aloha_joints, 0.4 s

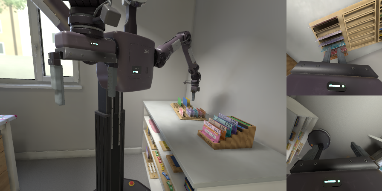R joints 17 135 -9 130 -68 40 127, 319 -382 1135, 0 0 -100, 0 -100 0, 110. L joints -15 128 -72 90 1 37 -64, 165 702 943, 0 0 -100, -24 97 0, 20. Torso joints 761. Base. Camera 605 -542 1198, -62 76 -19, 77 64 4
[-0.258, 2.243, -1.263, 1.565, 0.024, 0.654, -1.119, 0.18, 0.302, 2.361, -0.149, 2.266, -1.188, 0.703, 2.221, 1.00, 0.761, 0.000, 0.000, 0.000]

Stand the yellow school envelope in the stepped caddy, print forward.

[-0.284, 2.147, -1.400, 1.391, 0.195, 0.725, -1.406, 0.18, 0.302, 2.361, -0.148, 2.266, -1.188, 0.703, 2.221, 1.00, 0.761, 0.000, 0.000, 0.000]
